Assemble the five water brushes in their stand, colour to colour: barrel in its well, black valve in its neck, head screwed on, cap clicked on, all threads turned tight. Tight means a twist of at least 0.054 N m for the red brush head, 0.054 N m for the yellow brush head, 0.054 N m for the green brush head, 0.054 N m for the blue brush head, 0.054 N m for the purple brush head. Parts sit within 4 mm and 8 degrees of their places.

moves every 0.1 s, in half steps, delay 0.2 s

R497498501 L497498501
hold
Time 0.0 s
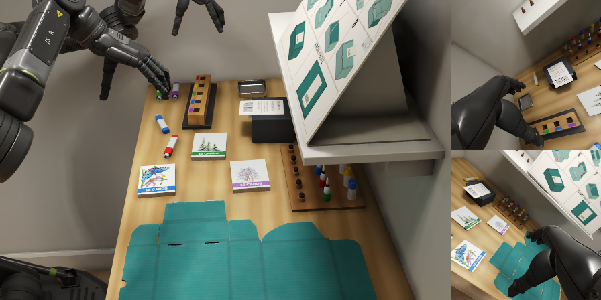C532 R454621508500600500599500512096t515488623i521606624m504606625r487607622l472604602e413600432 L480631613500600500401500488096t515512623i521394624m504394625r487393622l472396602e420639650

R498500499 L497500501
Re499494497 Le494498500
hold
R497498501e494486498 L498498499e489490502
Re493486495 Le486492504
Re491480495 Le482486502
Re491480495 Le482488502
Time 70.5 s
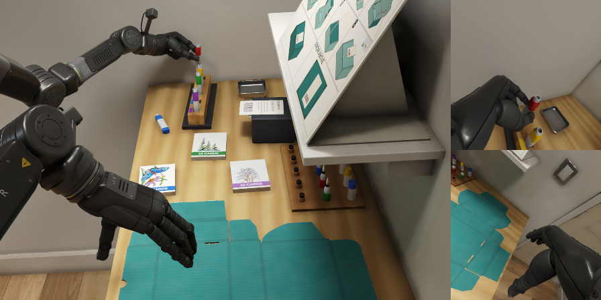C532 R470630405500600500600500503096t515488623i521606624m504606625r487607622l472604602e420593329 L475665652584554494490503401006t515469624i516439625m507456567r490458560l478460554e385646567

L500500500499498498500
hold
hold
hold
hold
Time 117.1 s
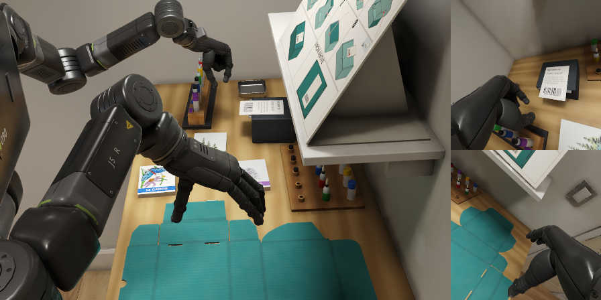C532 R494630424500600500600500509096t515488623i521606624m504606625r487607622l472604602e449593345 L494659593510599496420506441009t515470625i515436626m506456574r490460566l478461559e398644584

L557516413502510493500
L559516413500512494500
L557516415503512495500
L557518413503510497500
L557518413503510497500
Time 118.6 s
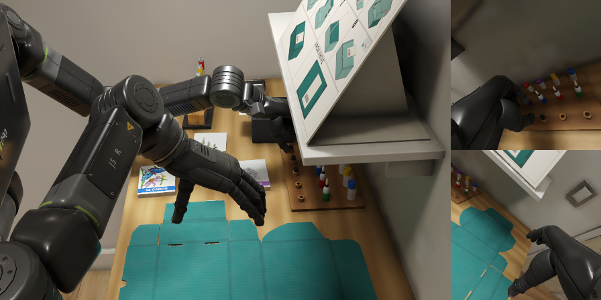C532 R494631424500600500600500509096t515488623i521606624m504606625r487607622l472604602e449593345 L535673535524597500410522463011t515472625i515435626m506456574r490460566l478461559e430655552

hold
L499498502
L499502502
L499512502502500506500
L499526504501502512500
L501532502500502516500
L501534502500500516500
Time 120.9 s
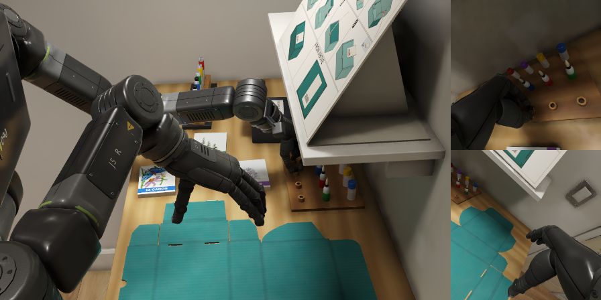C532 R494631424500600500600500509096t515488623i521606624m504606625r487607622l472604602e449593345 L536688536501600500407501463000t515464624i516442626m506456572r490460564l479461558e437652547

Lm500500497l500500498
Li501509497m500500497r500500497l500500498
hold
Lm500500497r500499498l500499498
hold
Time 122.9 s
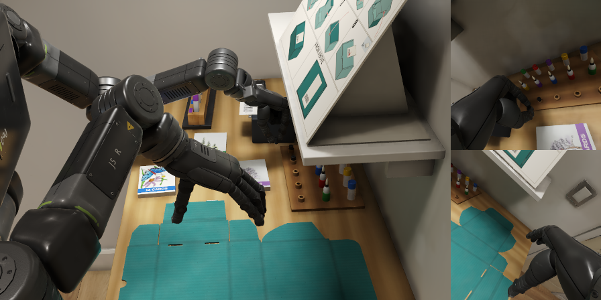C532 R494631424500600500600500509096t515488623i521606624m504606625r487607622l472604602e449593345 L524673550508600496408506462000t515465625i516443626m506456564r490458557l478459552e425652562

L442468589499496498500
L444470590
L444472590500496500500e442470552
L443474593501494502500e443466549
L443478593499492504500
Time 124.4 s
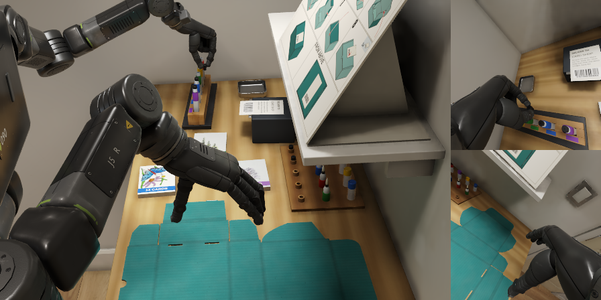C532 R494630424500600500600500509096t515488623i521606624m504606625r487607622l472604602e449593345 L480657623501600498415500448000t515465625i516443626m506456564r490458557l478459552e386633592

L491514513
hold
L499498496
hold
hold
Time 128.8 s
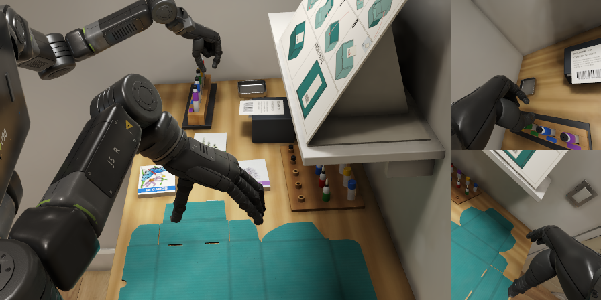C532 R494630424500600500600500509096t515488623i521606624m504606625r487607622l472604602e449593345 L487659617505600503415506448009t515471625i515436625m507457574r490460566l479461560e389635591

L558506411499498490500i500499500
L556510411497498490500
L554512412497500490500
L556514411497502490500
L554514412498502492500t500501500
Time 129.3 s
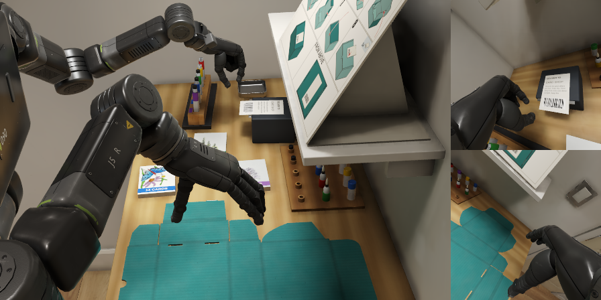C532 R494630424500600500600500509096t515488623i521606624m504606625r487607622l472604602e449593345 L503661595513599502417513446009t515471625i515435625m507457574r490460566l479461560e401643584

L554516412498502494500
L555518414498504494500
L555518414498504494500
L553518414498502494500
L551518417
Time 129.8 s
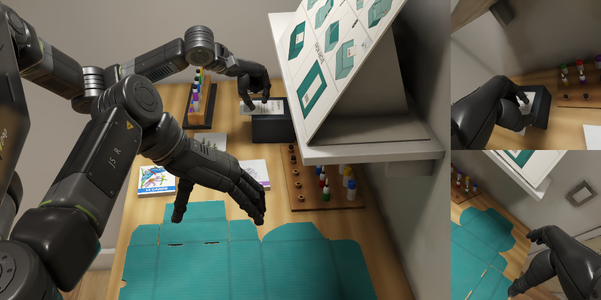C532 R494631424500600500600500509096t515488623i521606624m504606625r487607622l472604602e449593345 L519666570520598500416517448010t515472625i515435625m507457574r490460566l479461560e417652569

L550520419501500496500
L546520433501500496500
L539520445501498496500
L531518464
L525516478
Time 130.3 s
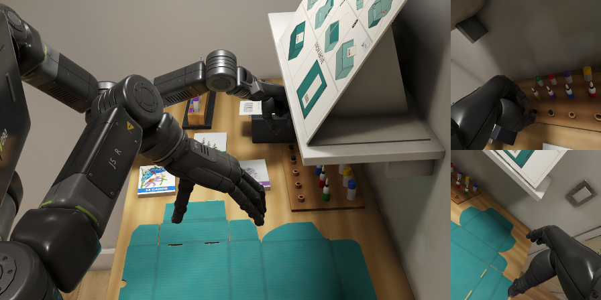C532 R494631424500600500600500509096t515488623i521606624m504606625r487607622l472604602e449593345 L531671552523597500417519448010t515472625i515435625m507457574r490460566l479461560e426655558

L514510492499500498500
hold
hold
hold
hold
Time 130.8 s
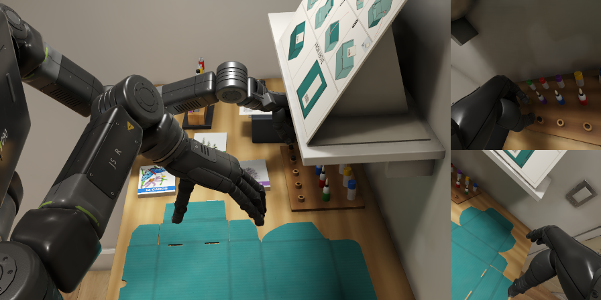C532 R494631424500600500600500509096t515488623i521606624m504606625r487607622l472604602e449593345 L536674548524597500418521447010t515472625i515435625m507457574r490460566l479461560e430655552

hold
L495498504
hold
L497498503
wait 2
L500510500500500506500
L502524501499500513500
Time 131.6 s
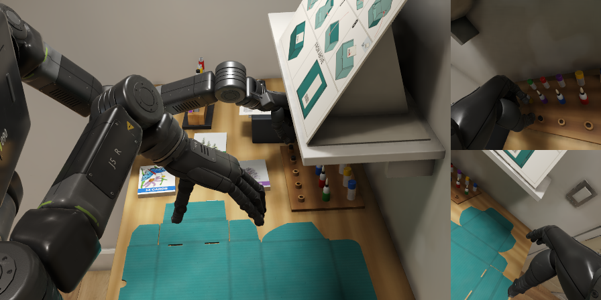C532 R494631424500600500600500509096t515488623i521606624m504606625r487607622l472604602e449593345 L536674548524597500418521447010t515472625i515435625m507457574r490460566l479461560e430655553

L502532499500500516500
L502534501501500518500
L502534499501500518500
L502534499499500517500
L500530500498500515500
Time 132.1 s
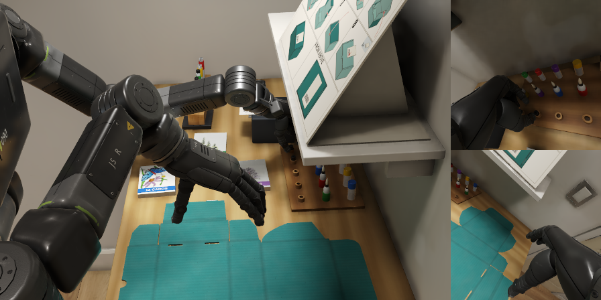C532 R494631424500600500600500509096t515488623i521606624m504606625r487607622l472604602e449593345 L536682548510600501415508447010t515472625i515435625m507457574r490460566l479461560e434653550

L501526502500500515500
L500516500
hold
hold
Lt500495499i500502500
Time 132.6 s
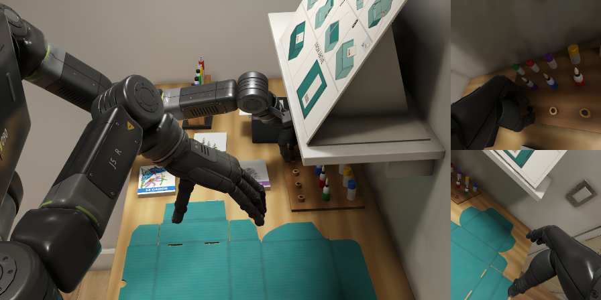C532 R494631424500600500600500509096t515488623i521606624m504606625r487607622l472604602e449593345 L536688548500600500415500447010t515472625i515435625m507457574r490460566l479461560e438651548

Lt500493499i500505500
Lt500494500
Lt500496500i501505500
Lt500497500i501505500
Lt500498499i500503499
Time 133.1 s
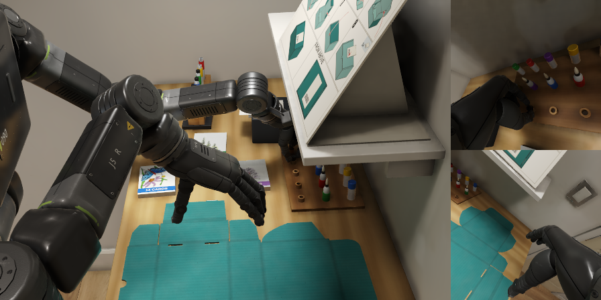C532 R494631424500600500600500509096t515488623i521606624m504606625r487607622l472604602e449593345 L536688548500600500415500447002t515466624i515440625m507457574r490460566l479461560e438651548

Lt501494498i501506498m500500498r500499498l500500498
Lt501493498m500500497r500500497l500500497
Lt500492498i501506498m500500497
Lt500493498m500500497r500500497l501500497
Lm500500497r500500497
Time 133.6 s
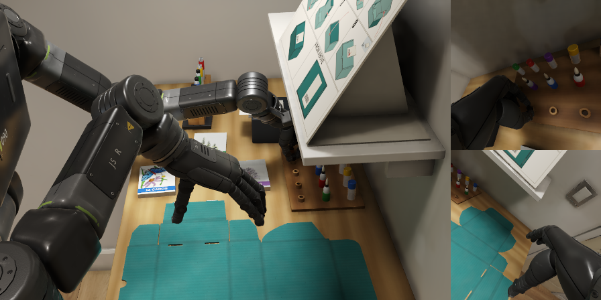C532 R494631424500600500600500509096t515488623i521606624m504606625r487607622l472604602e449593345 L536688548500600500415500447000t515464624i516442625m507457572r490460563l479461557e438651548

Lm500500497l501499498
Lm500500497r500499497l500499498
hold
L496490501499500498500m500500497l500499498
L496476501500500494500
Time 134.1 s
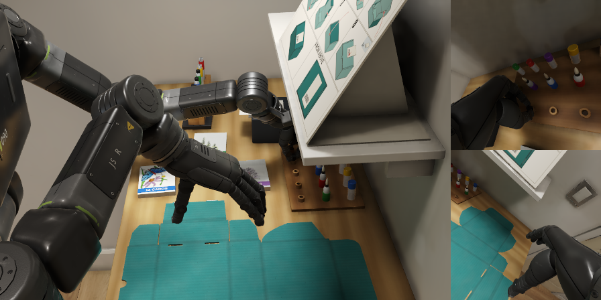C532 R494631424500600500600500509096t515488623i521606624m504606625r487607622l472604602e449593345 L536688548500600500415500447000t515464624i516442625m507456568r491460559l479460554e438651548

L492466502501500487500m500499498r499499499l500499499
L484458502500502485500e475506524
L471454516501506487500
L456450537500512492500
L443448556499516496500
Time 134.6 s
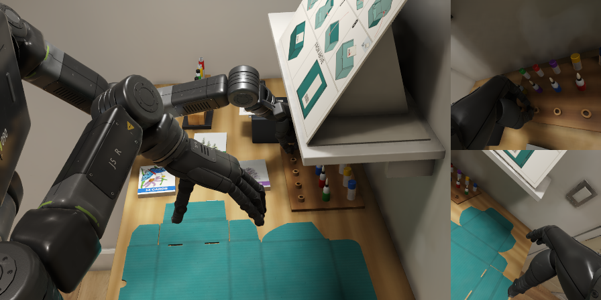C532 R494631424500600500600500509096t515488623i521606624m504606625r487607622l472604602e449593345 L534681549508600500415507448000t515464624i516442625m507456565r490459558l479459552e434652551

L439446569501516498500
L439448578502512499500
L442454583501506502500
L443458587502502506500
L444462589504496507500
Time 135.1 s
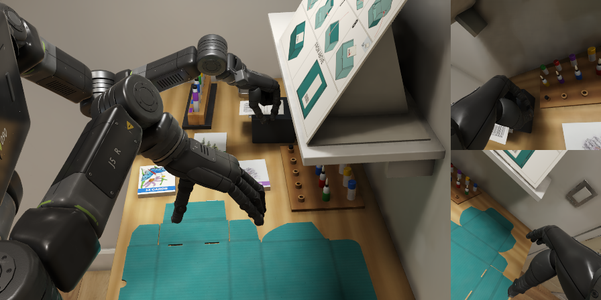C532 R494631424500600500600500509096t515488623i521606624m504606625r487607622l472604602e449593345 L520668565512599500410511458000t515464624i516442625m507455565r490459558l479459552e421651567

L444466589505494509500
L445472592503492510500
L446476594501492510500
L446480596501494510500t502493498r500499499
L448484596500496508500
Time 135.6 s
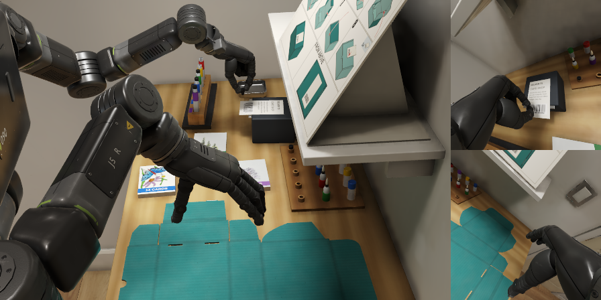C532 R494631424500600500600500509096t515488623i521606624m504606625r487607622l472604602e449593345 L505660589505600503411506455000t515464624i516442625m507455565r490459558l479459552e410644580

L447488600498496507500
L449492598497496505500
L449492598
L448494596499498502500
L447496594498496501500
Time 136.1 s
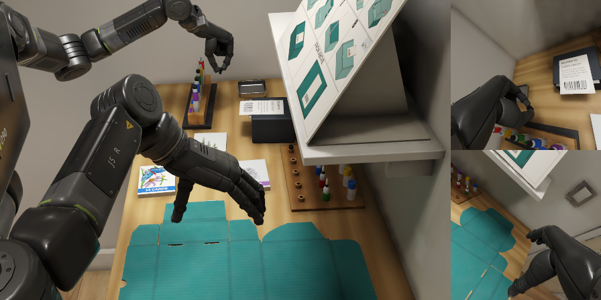C532 R494630424500600500600500509096t515488623i521606624m504606625r487607622l472604602e449593345 L490657617499600501412500452000t516464624i516442625m507455565r490458557l479459552e397634590

L453500584498494499500
L458504572499494498500
L467510553501496498500
L477516536501496498500
L487516520
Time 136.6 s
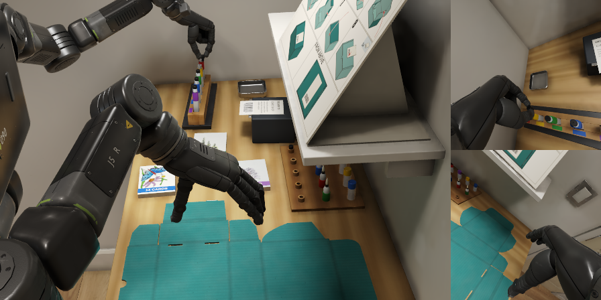C532 R494630425500600500600500509096t515488623i521606624m504606625r487607622l472604602e449593345 L479658638500600500414500448000t516464624i516442625m507455565r490458557l479459552e391631593

hold
hold
hold
hold
hold
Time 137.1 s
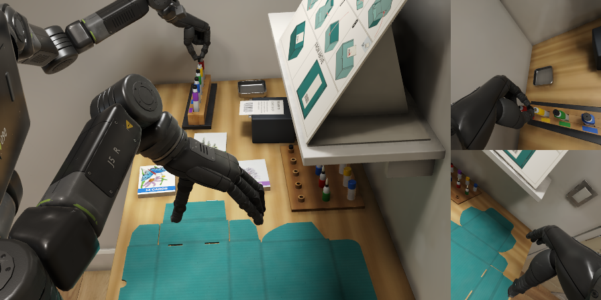C532 R494630424500600500600500509096t515488623i521606624m504606625r487607622l472604602e449593345 L477660641500600500415500447000t516464624i516442625m507455565r490458557l479459552e390632592

L503498495
L502498493t500494498
hold
hold
hold
L500498500
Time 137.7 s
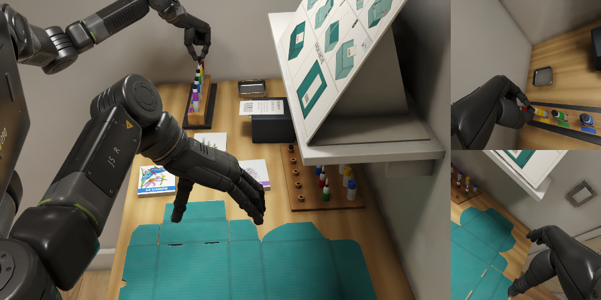C532 R494630424500600500600500509096t515488623i521606624m504606625r487607622l472604602e449593345 L477660640500600500415500447001t516464624i516442625m507455565r490458557l479459552e390632592

L501502502
L501506502
L500508500
L499508498
L499508498
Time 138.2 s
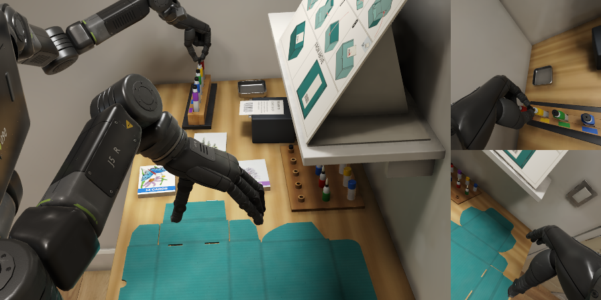C532 R494630424500600500600500509096t515488623i521606624m504606625r487607622l472604602e449593345 L477662641500600500415500447001t516464624i516442625m507455565r490458557l479459552e390632592

L499508498
L499508498
L499506498t500496499i501504499
L501502498t500499500i500501500
Lt500501500i500499500
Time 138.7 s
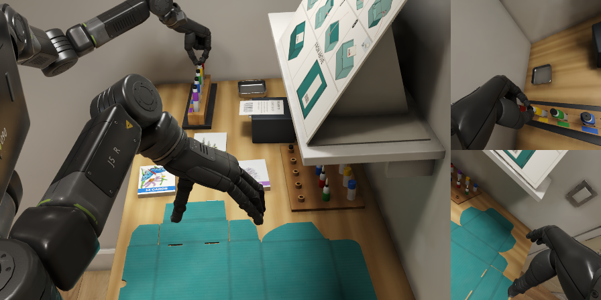C532 R494630424500600500600500509096t515488623i521606624m504606625r487607622l472604602e449593345 L477664641500600500415500447001t516464624i516442625m507455565r490458557l479459552e390633592

Lt500502500i499498500
Lt500502500
Lt500503500i499497500
Li500497500m500500502r500501502l500501501
Lt500502500m500502504r500501504l500502503
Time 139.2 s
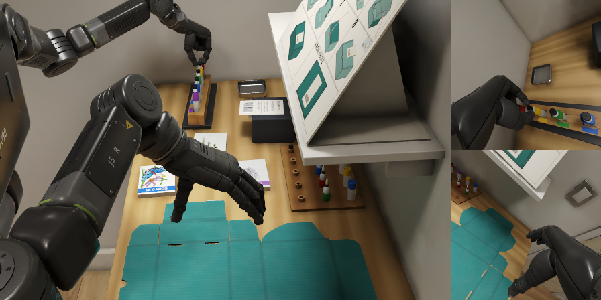C532 R494630424500600500600500509096t515488623i521606624m504606625r487607622l472604602e449593345 L478665641500600500415500447004t515467624i516440625m507455565r490458557l479459552e390633591

Lt500502500i500498500m500502504
L499498498m499501504l501502503
Lm499501503r500500502l501501503
Lm500500502r500500502
Lm500500502r500500502
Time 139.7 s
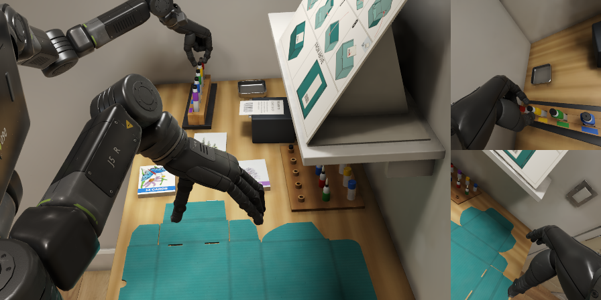C532 R494630424500600500600500509096t515488623i521606624m504606625r487607622l472604602e449593345 L478665641500600500415500447008t515470624i516437625m506457570r490459561l479461556e390633591

Lm500500502r500500502l500500502
Lm500500502r500500502
L501496496m500499502r500500502
L509484487500504500500l500499501
L520468476500510500500r500501501
L537462454501520498500
L552470435503530495500i500499500
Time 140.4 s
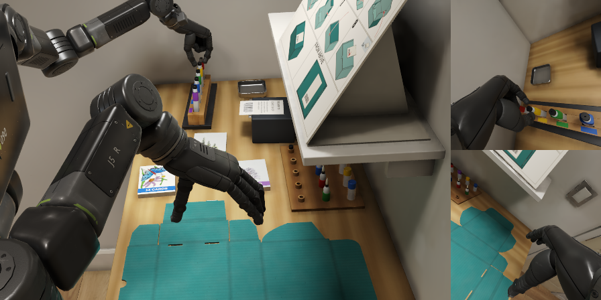C532 R494630425500600500600500509096t515488623i521606624m504606625r487607622l472604602e449593345 L478664640500600500414500448008t515470624i515436625m507457573r490459565l479461559e391633592

L561482421502534493500
L563490416502534493500
L560498412502532493500
L559502413502532491500t500501500
L558506411502532491500
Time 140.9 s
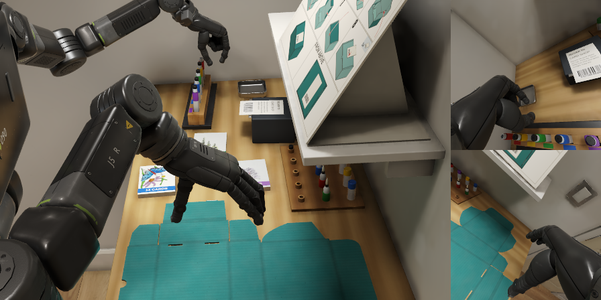C532 R494630424500600500600500509096t515488623i521606624m504606625r487607622l472604602e449593345 L491658624504600501404504471009t515470624i516436625m506457574r490460566l478461560e397633591

L556506411504532491500
L556508411504532491500
L556510411502532493500
L555512414501530496500
L554514412503530495500
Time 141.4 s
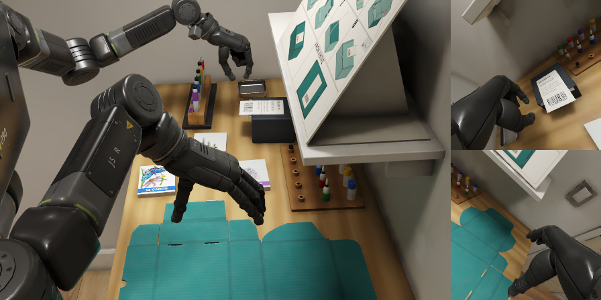C532 R494630424500600500600500509096t515488623i521606624m504606625r487607622l472604602e449593345 L509660599513599502401513503010t515471624i516435625m506457574r490460566l478461560e408639585

L556516411502530493500
L555518414502530493500t500501500
L551522417504528493500
L548526420506528490500
L541526432506524490500i499499500
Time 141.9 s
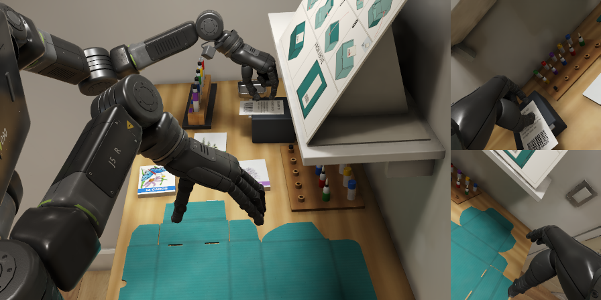C532 R494631424500600500600500509096t515488623i521606624m504606625r487607622l472604602e449593345 L522664578517599500405516527010t515471624i516435625m506457574r490460566l478461560e418642578

L536528444506518492500
L531524464505512495500
L526522476503508495500
L516512489
hold
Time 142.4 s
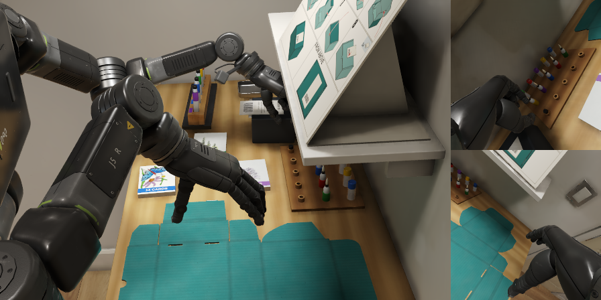C532 R494631424500600500600500509096t515488623i521606624m504606625r487607622l472604602e449593345 L533672562523597501413520546011t515472624i515435625m507457574r490460566l478461560e427644570

L498498501
hold
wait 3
L496498501
hold
hold
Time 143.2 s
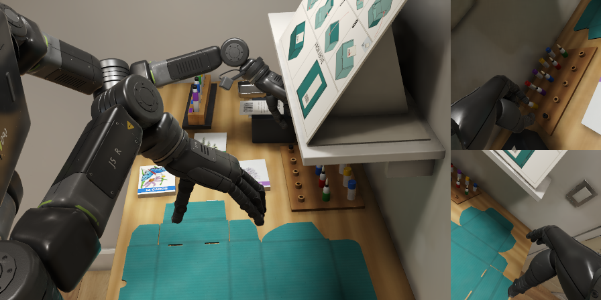C532 R494631424500600500600500509096t515488623i521606624m504606625r487607622l472604602e449593345 L536674561524597501414521547011t515472624i515435625m507457574r490460566l478461560e429645568

hold
L500510500500502506500
L502524499500502515500
L501532498499500517500
L501532498499500517500
L502532499499500517500
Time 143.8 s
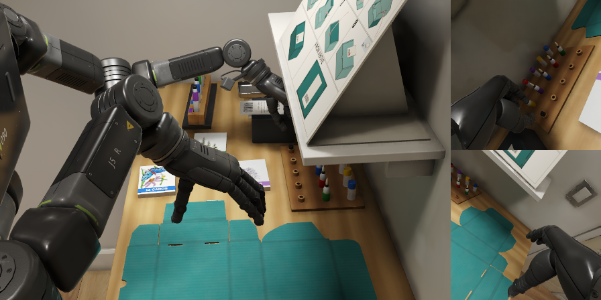C532 R494631424500600500600500509096t515488623i521606624m504606625r487607622l472604602e449593345 L536677561519598501414517548011t515472624i515435625m507457574r490460566l478461560e431644567

L502532501500500516500
L502532499500500516500
L500526500500500515500
L499514498500500508500
hold
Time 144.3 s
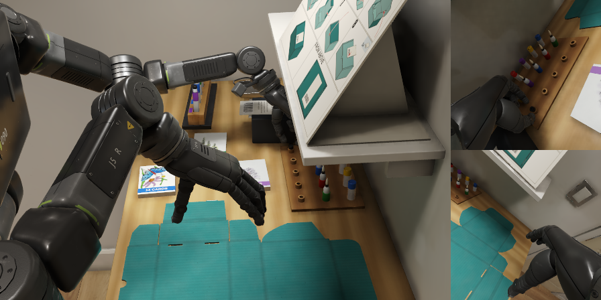C532 R494631424500600500600500509096t515488623i521606624m504606625r487607622l472604602e449593345 L536686561504600500412504548011t515472624i515435625m507457574r490460566l478461560e438640564

L498498501
Lt500497500i500503500
Lt500495500i501505500
hold
Lt500496500i501505500
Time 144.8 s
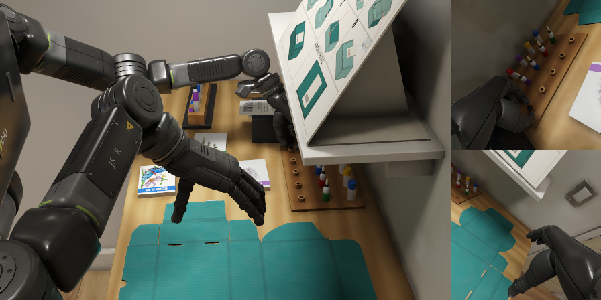C532 R494631424500600500600500509096t515488623i521606624m504606625r487607622l472604602e449593345 L536688561500600500412500548009t515471624i515436625m507457574r490460566l478461560e440639562

Lt500496500i500505500
Lt500496500
Lt500499500i500501500
Lt500496498i501505498m500500499r500500499l501500499
Lt500494497i501507497m500500497r500500497l501500497
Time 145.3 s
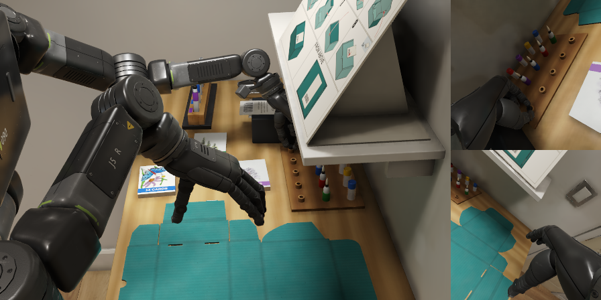C532 R494631424500600500600500509096t515488623i521606624m504606625r487607622l472604602e449593345 L536688561500600500412500548001t515466625i516442626m506457574r490460566l478461560e440639562

Lt500492498i501508498
Lm500500497r500500497
Lt501493499i501507498m500500497r500500497l500500498
Lm500500497l500500498
Lm500500497r500500497l500500498
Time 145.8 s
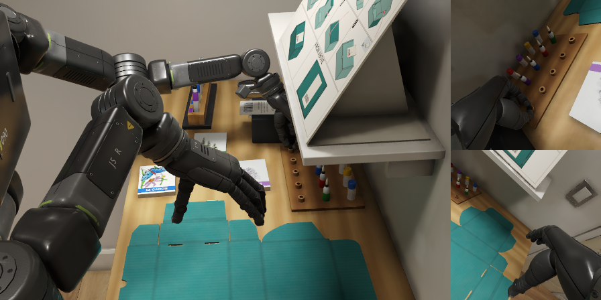C532 R494631424500600500600500509096t515488623i521606624m504606625r487607622l472604602e449593345 L536688561500600500412500548000t515465624i516443626m507457570r490460562l479461557e440639562

L498490501499500498500t501493498m500500497l500499498
L496478499500500494500
L492466500501498487500m500499498r500499498l500499498
L484460500499498482500
L473460506498494478500
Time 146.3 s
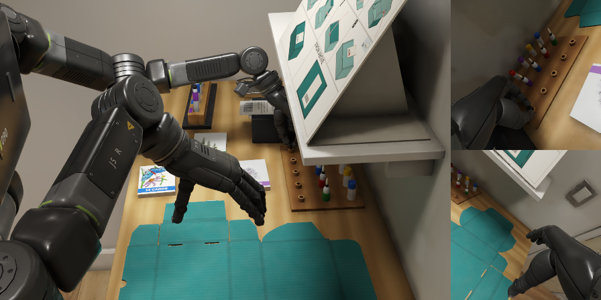C532 R494631424500600500600500509096t515488623i521606624m504606625r487607622l472604602e449593345 L536685561503600500412503547000t515465624i516443625m507456566r490460559l478460554e439640563

L459464509497488474500m500500499r499498499l500499499
L449468512496484470500
L448470515495482468500
L450470516495480466500
L453472517495480468500
